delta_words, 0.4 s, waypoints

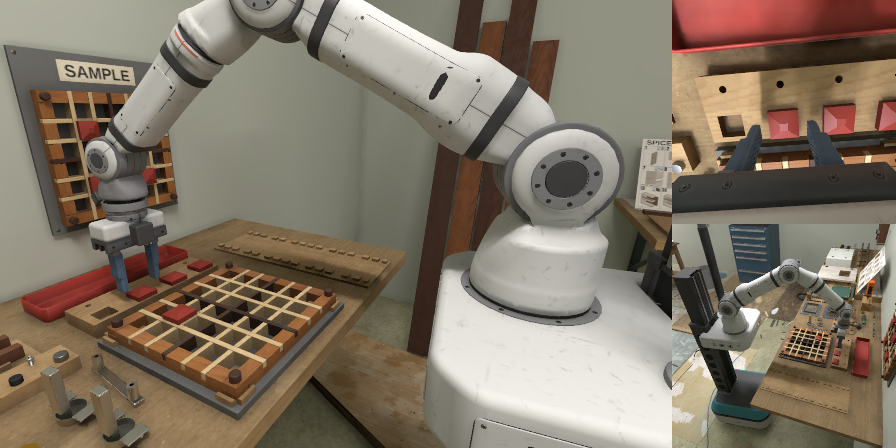R -366 305 592, 0 100 0, 46 0 89, 52. Base. Camera 361, 0 31 95, 100 -1 0

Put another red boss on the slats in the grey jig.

R left 1 down 23 tipaway 0 B501500501
